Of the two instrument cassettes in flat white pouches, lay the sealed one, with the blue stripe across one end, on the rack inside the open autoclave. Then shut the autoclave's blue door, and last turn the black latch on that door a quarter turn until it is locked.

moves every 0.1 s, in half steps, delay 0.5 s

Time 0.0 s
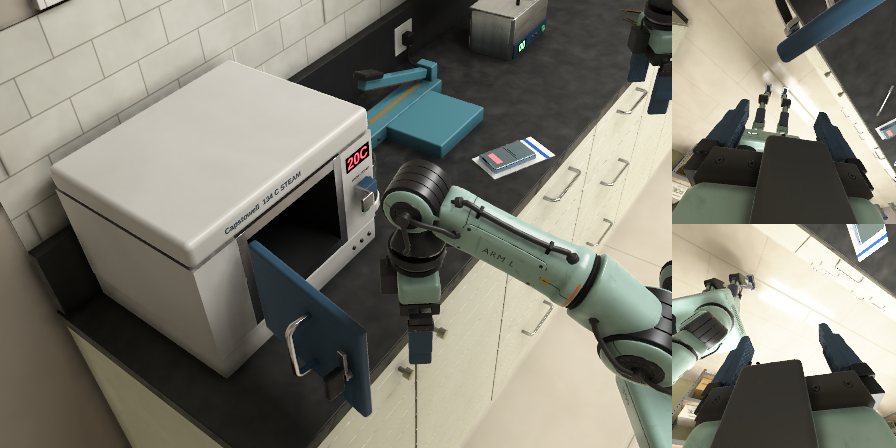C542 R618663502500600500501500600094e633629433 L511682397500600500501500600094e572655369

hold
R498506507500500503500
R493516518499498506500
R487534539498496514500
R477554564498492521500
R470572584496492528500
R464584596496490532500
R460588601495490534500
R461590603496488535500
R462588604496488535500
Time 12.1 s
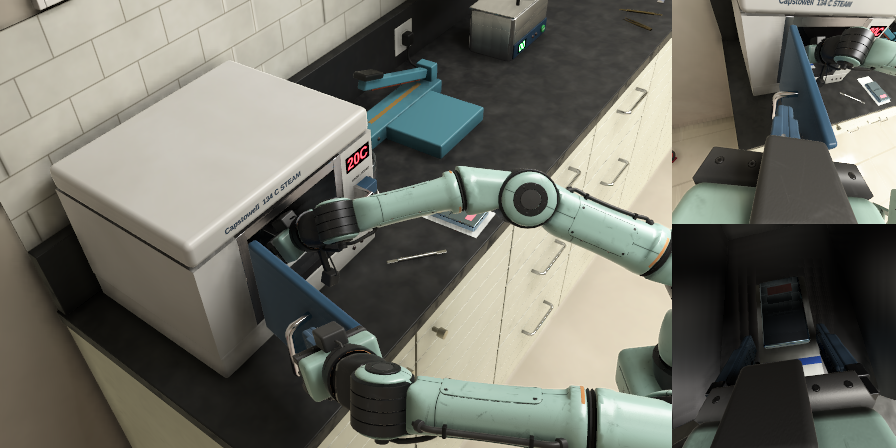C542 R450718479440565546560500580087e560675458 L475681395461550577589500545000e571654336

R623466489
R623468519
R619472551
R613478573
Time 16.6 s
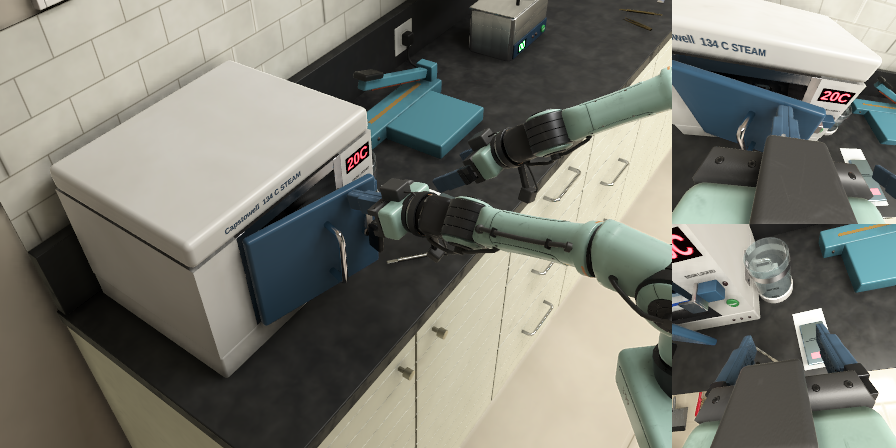C542 R537701507441566547562500578087e637632457 L489680469428528564566500575000e585650381

L472500523504498505500
L472500523
hold
L479500518501500502500
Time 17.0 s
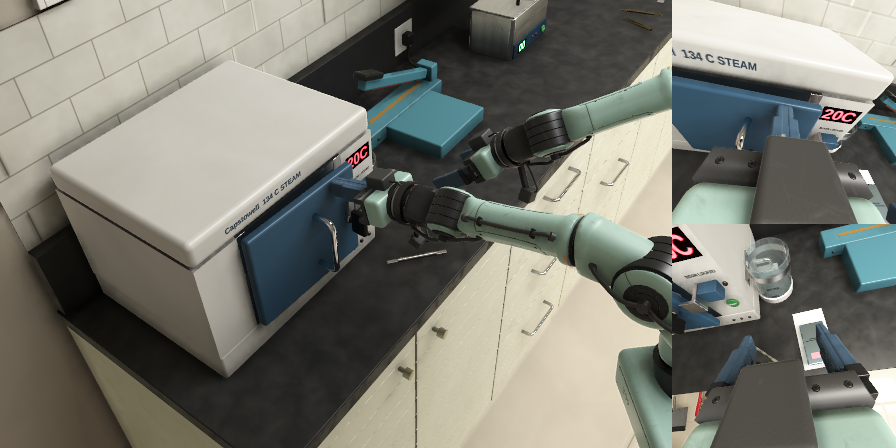C542 R537701507441566547562500578087e637632457 L483680476424522562563500577000e583658391

L495506506499500498510
L495506506499500498505
L498506511499502498500
hold
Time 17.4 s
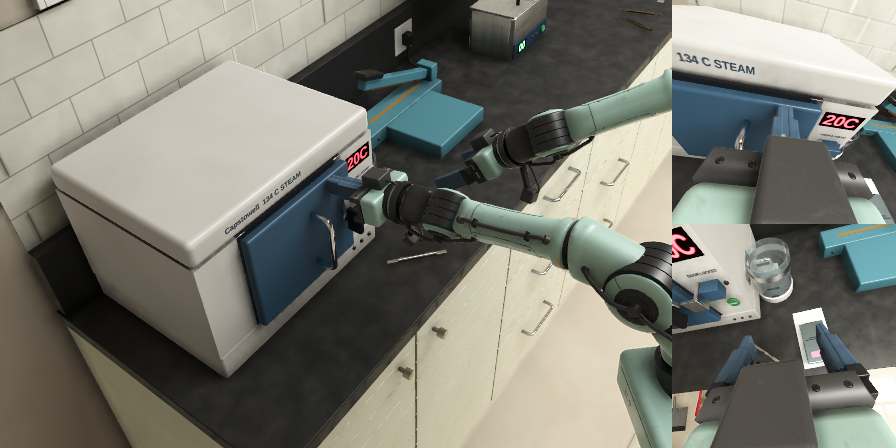C542 R538700506441565547562500578087e637632457 L481680477423518561562500578000e582662394

hold
L496506505
hold
L498506501
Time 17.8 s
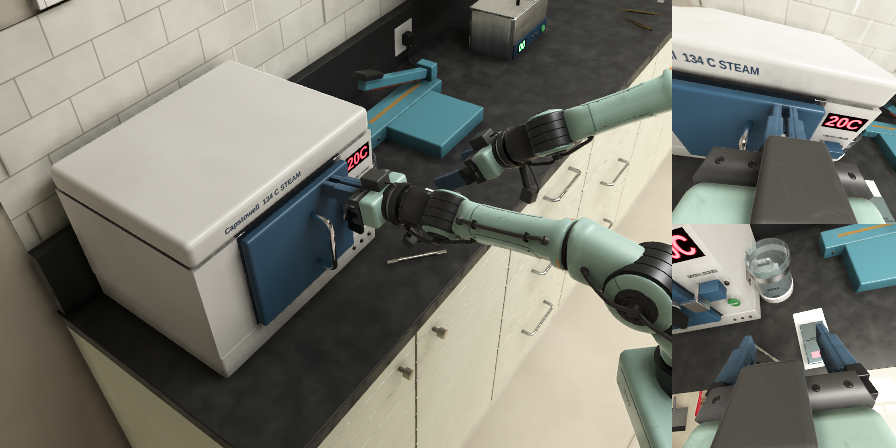C542 R537700506441565547562500578087e637632457 L481680477423518561562500578001e582661393

hold
L500504500
L504504495
L510504490
